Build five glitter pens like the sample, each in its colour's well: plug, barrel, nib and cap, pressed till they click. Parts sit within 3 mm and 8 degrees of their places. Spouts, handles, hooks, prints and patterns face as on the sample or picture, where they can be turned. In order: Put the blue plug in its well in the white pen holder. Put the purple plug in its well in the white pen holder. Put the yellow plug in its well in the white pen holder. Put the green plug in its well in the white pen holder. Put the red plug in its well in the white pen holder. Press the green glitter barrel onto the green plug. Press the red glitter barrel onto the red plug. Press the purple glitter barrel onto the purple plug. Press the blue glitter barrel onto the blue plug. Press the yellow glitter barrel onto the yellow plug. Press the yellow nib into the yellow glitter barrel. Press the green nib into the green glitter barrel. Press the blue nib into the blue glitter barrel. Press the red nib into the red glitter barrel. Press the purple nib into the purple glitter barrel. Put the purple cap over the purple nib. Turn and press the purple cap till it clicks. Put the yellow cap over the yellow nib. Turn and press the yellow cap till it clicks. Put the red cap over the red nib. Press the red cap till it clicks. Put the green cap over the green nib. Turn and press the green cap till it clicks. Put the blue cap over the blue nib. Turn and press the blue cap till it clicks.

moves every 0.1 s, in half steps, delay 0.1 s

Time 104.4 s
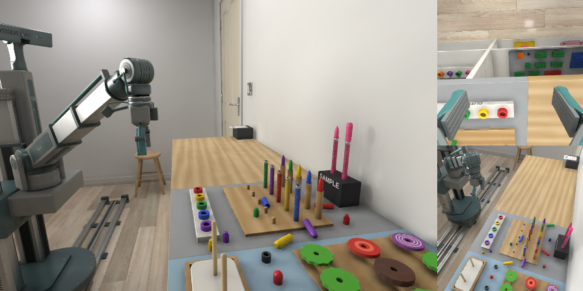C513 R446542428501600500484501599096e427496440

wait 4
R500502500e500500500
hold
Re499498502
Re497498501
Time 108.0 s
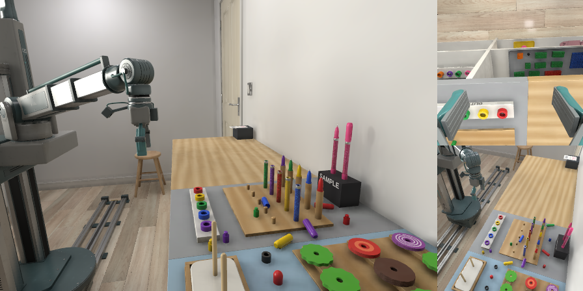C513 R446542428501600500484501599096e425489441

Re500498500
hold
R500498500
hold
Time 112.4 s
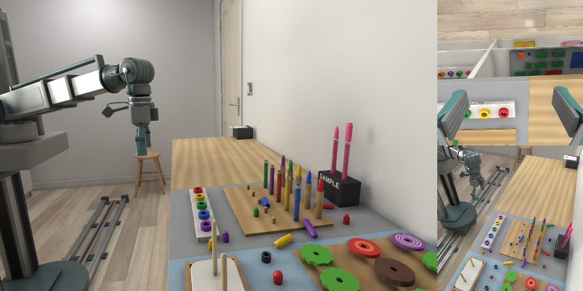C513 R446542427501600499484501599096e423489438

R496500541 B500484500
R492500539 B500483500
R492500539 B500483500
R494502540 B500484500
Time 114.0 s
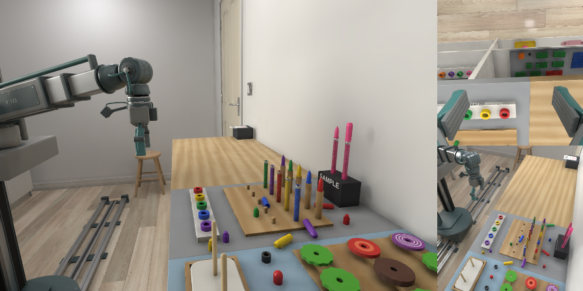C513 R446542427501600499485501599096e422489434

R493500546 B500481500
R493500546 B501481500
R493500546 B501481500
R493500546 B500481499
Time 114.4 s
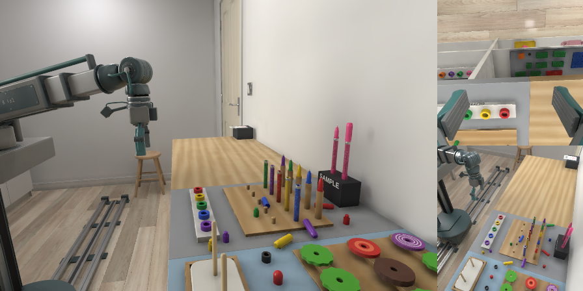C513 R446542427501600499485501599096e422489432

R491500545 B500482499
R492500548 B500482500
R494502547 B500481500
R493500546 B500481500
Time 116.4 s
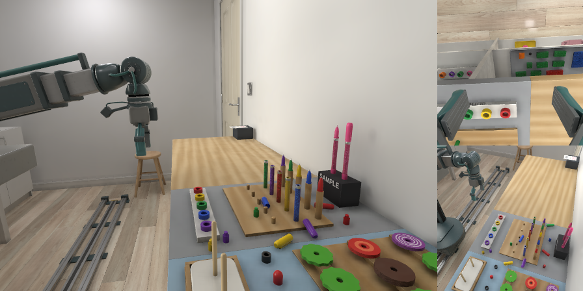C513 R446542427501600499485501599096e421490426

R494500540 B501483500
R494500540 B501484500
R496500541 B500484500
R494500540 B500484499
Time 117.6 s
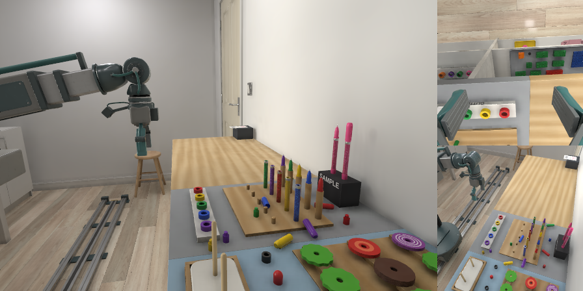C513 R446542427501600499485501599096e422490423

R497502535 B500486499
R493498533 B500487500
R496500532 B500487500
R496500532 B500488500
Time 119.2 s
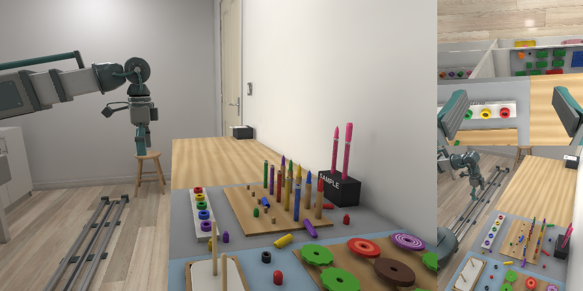C513 R447542427501600499486501599096e423490420

R495498518 B499493500
R496498516 B500493500
R498500515 B501494500
R501502514 B500495500
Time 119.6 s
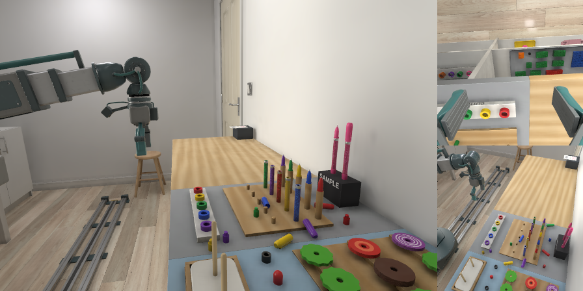C513 R447542427501600499485501599096e423490419

R498500512 B500495500
R496500511 B500495500
R501502510 B500496500
R497500510 B500496500
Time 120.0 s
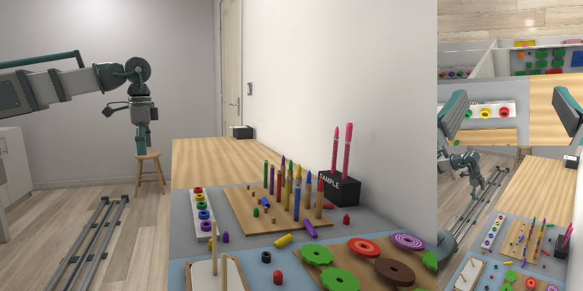C513 R447542427501600499485501599096e423490419

R498500508
R499500506 B500497500
R499500506
B500498500
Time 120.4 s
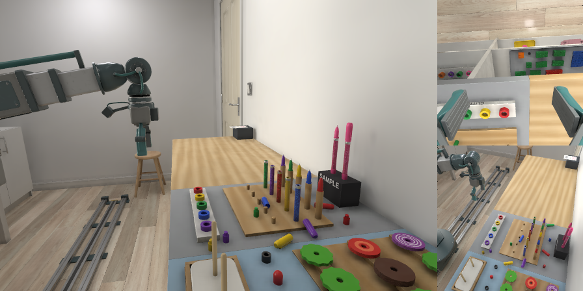C513 R447542428501600499485501599096e423490419

R501500503
R500500504
hold
hold
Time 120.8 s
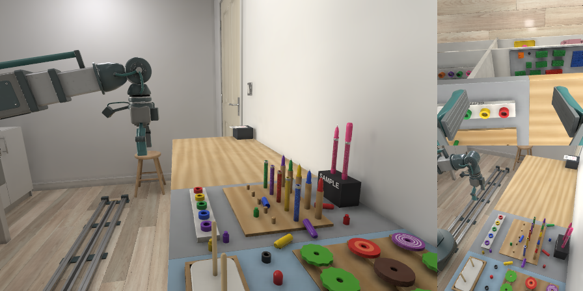C513 R447542428501600499485501599096e423490419

hold
R503498499500500500460
R516490500500500500460
R537482500500500500460
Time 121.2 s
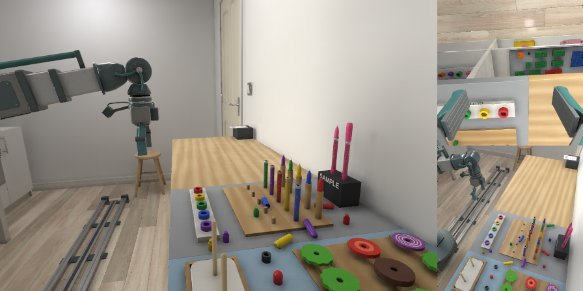C513 R447542428501600499485501599094e424489419

R573476499500500500460
R608478498500500500460
R634484497500500500460
R645490498500498500472
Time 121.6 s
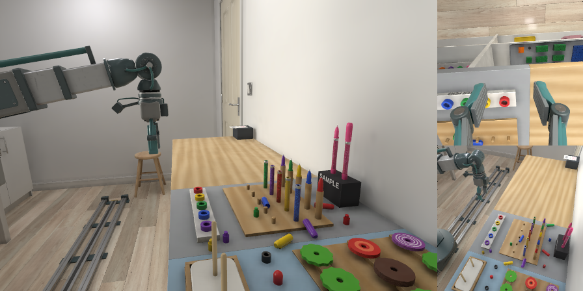C513 R459538428501600499485501599042e439486420

R648496497
R647500499
R647504499
R648508497
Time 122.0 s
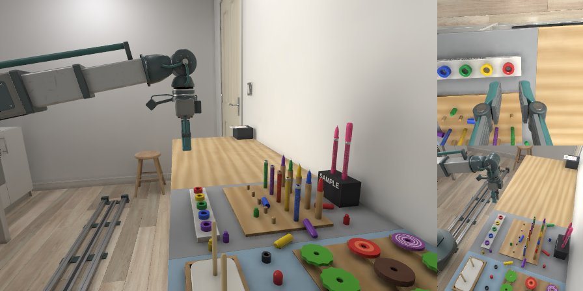C513 R484537428500600500485500599022e463485421

R648510497
R645514498
R645518498
R645522498500498500500
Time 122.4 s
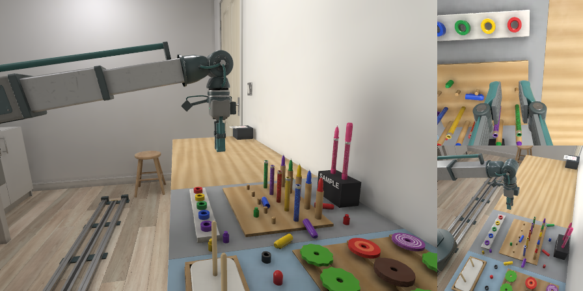C513 R508539427500600500485500599022e487486421

R645526498
R645528498
R642536499
R640542500
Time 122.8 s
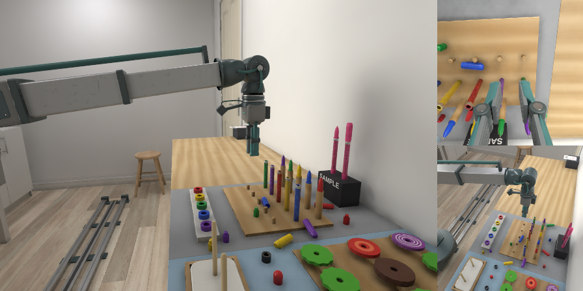C513 R532544427500600500484500599022e511490422

R636550498
R633558498
R625572496
R613580498
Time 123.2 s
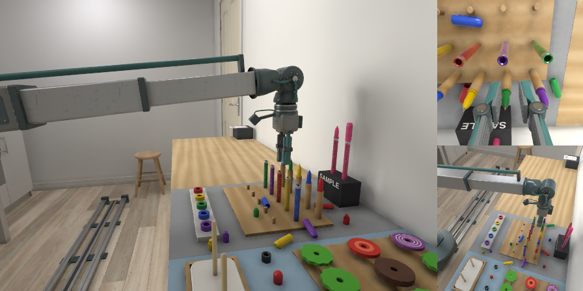C513 R555552427500600500484500599022e533498422

R585578499
R556564499
R528540499
hold
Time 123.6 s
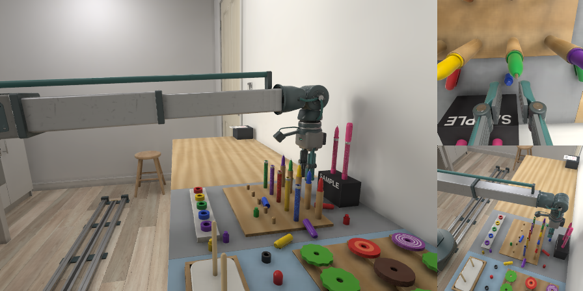C513 R569564426500600500484500599022e545509422

hold
R500500500
R500500500502498501500
hold
hold
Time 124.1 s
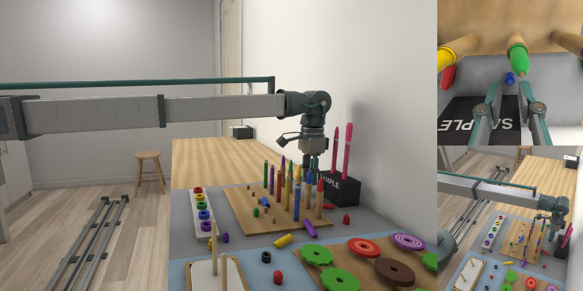C513 R570566426500600500483500599022e545509422

R500500500500500500500
R500508500
R500522500
R500530500
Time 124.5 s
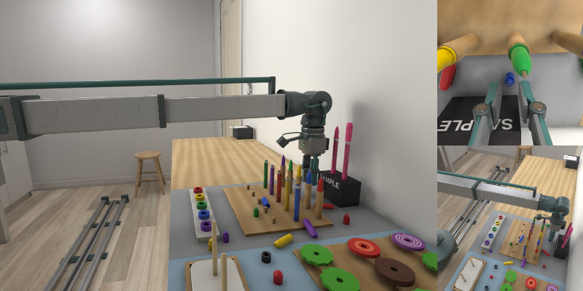C513 R570567426500600500483500599022e545510421

R500528500
R500518500
hold
R500504500
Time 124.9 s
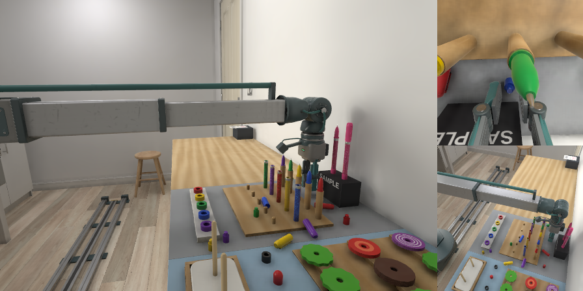C513 R570571426500600500483500599022e545513422

R500502500500500500478
hold
hold
hold
hold
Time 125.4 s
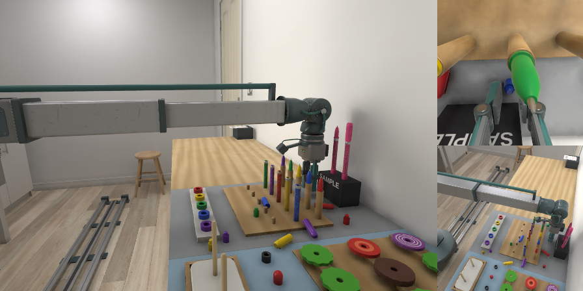C513 R570571426500600500483500599011e545514422

hold
R500498500
R500484500
R498464499
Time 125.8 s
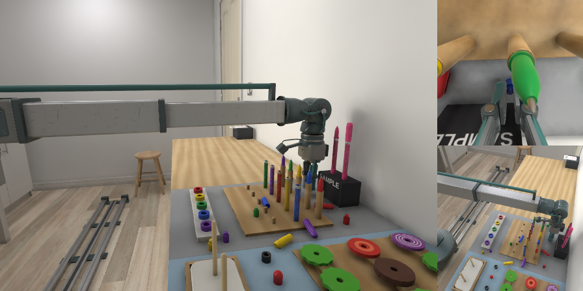C513 R570571426500600500483500599008e545513422

R493430496
R484402491
R466382483
R444378473
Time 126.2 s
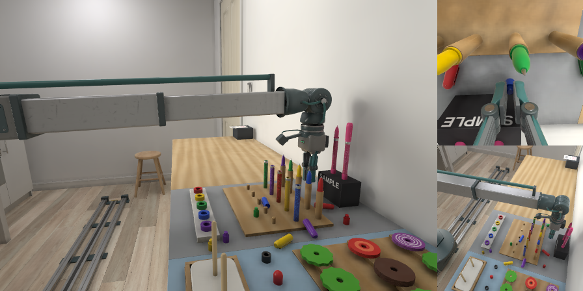C513 R568559426500600500483500599007e543501420

R420390463
R403408453
R388430447
R379452442
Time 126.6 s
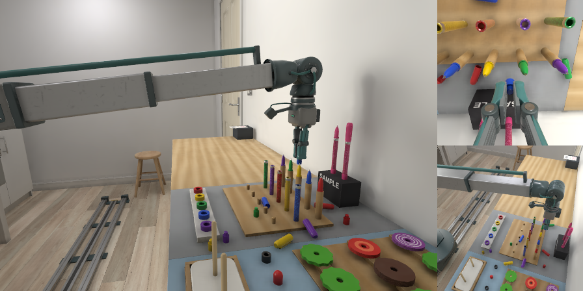C513 R555541419500600500483500599007e528486414

R371474440
R369494439
R369510439
R370524437
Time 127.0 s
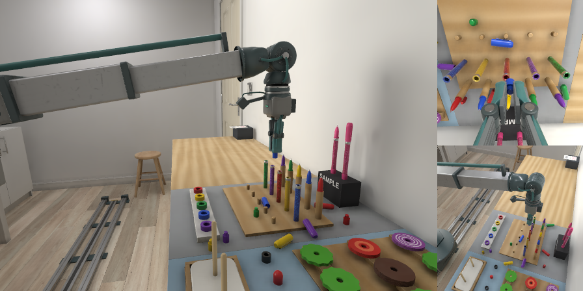C513 R534537410500600500483500599007e507484404

R374540439
R377552441
R382564444
R386572446
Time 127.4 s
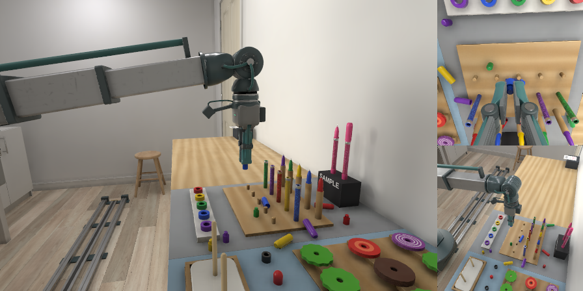C513 R513543399500600500483500599007e486491395

R395582451
R405584457
R430572466
R452552476
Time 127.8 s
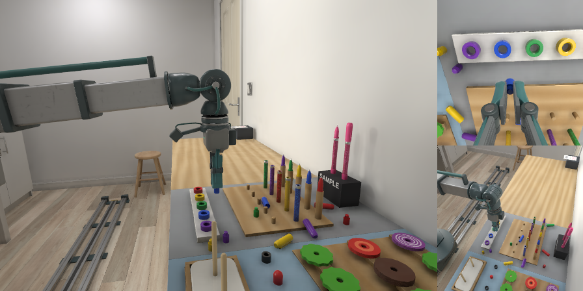C513 R496557391500600500483500599007e469503388

R475530488
hold
hold
hold
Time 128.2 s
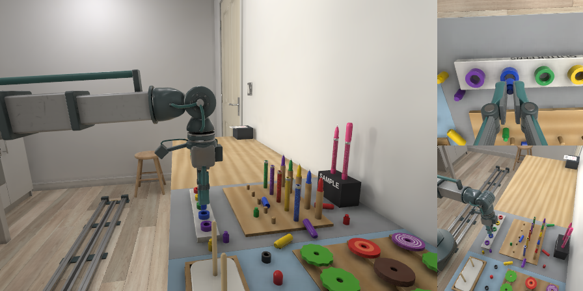C513 R491562389500600500483500599007e466506387

R500506500
R500514500
R500522500
R500524500
R500522500
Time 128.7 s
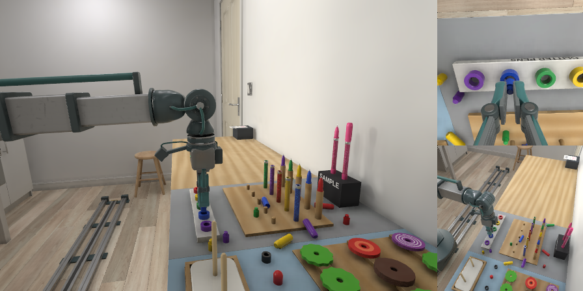C513 R491564389500600500483500599007e466508387

R500518500
R500512500
R500508500500500500514
hold
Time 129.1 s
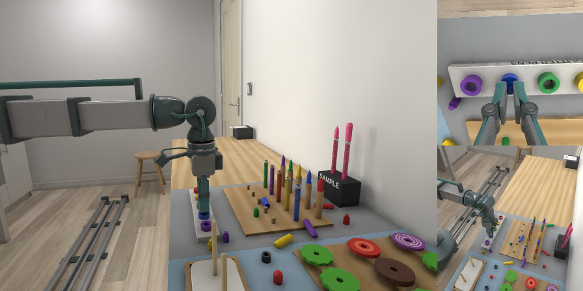C513 R491567389500600500483500599007e466511387

hold
hold
hold
hold
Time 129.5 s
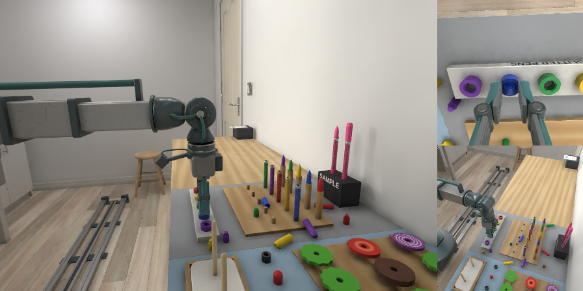C513 R491568389500600500483500599022e466511387

R500498500
R501486498500502500500
R504472493500506500500
R521464466500526500500
R541468434500550500500
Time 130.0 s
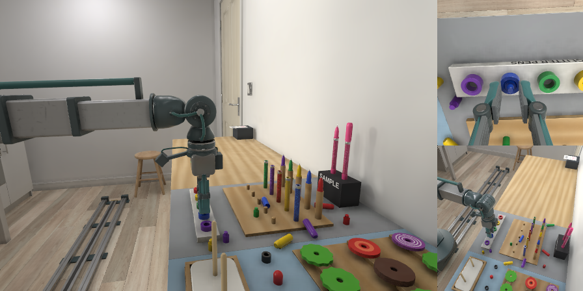C513 R492565388500600500485500599022e467508386

R559488407500570500500
R564508401500576500500
R553522417500562500500
R536524442498542499500
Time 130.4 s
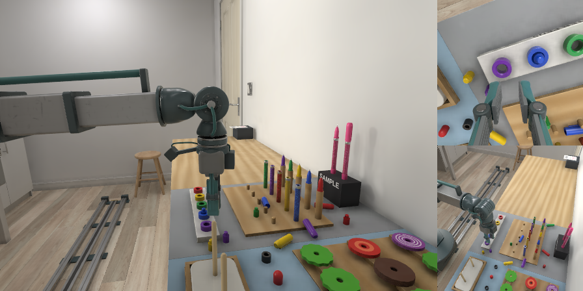C513 R501563374500600500522500598022e477507373

R519516469
R508508486498508499500
hold
hold
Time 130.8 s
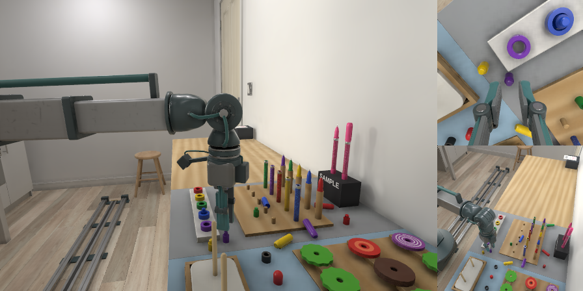C513 R504566369500600500535500594022e479509370

hold
R500514500
R500528500
R500530500
